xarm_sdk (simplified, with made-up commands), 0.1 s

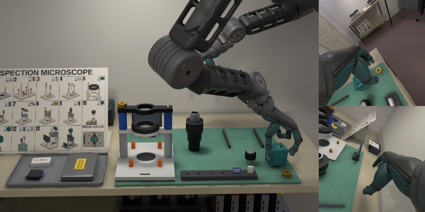R 458 -149 198, 0 0 -100, 91 42 0, 54, tips 15 -1 124, 15 94 125, 6 43 74, -10 41 66. L 59 2 98, 0 2 -100, 77 63 1, 47, tips 15 -15 124, 24 -78 125, 6 -78 125, -10 -40 66. Base. Camera -452 1187 701, 60 -72 -35, -77 -64 -1
right.set_servo_cartesian([457.9, -149.1, 197.8, 179.8, 0.1, 115.0])
right.set_gripper_position(480)
right.move_thumb(14.8, -0.7, 124.4)
right.move_index(15.0, 94.0, 125.3)
right.move_middle(6.0, 43.1, 73.7)
right.move_ring(-9.8, 40.8, 65.8)
left.set_servo_cartesian([59.5, 1.9, 98.1, 179.5, -0.7, 129.4])
left.set_gripper_position(420)
left.move_thumb(15.3, -15.3, 124.0)
left.move_index(23.5, -77.6, 125.3)
left.move_middle(6.2, -77.7, 124.9)
left.move_ring(-10.1, -40.5, 66.2)
base.move(0.0, 0.0, 0.0)

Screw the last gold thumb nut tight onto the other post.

right.set_servo_cartesian([457.9, -148.9, 197.8, 179.8, 0.0, 115.0])
right.set_gripper_position(482)
right.move_thumb(14.8, -1.5, 124.3)
right.move_index(15.1, 94.0, 125.3)
right.move_middle(6.0, 43.4, 73.4)
right.move_ring(-9.8, 40.7, 65.3)
left.set_servo_cartesian([44.8, -8.7, 75.1, 179.5, -0.4, 129.7])
left.set_gripper_position(417)
left.move_thumb(15.7, -15.5, 124.0)
left.move_index(23.5, -78.3, 124.8)
left.move_middle(6.1, -77.6, 124.9)
left.move_ring(-10.1, -41.0, 65.7)
